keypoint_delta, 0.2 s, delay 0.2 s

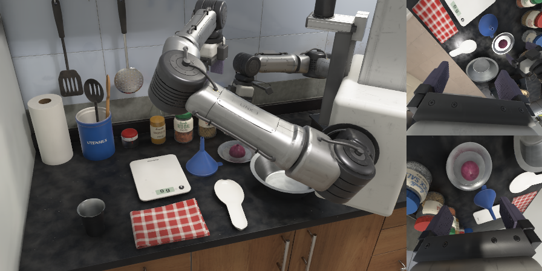R 128 681 1234, -16 96 -23, 28 -18 -94, 94. L 23 454 1038, 0 100 0, 43 0 90, 94. Base. Camera 849, 1 54 84, 100 -1 0

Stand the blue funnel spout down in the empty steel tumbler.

R463501419466488503520516523 L500500500500500500500500500 B500500500
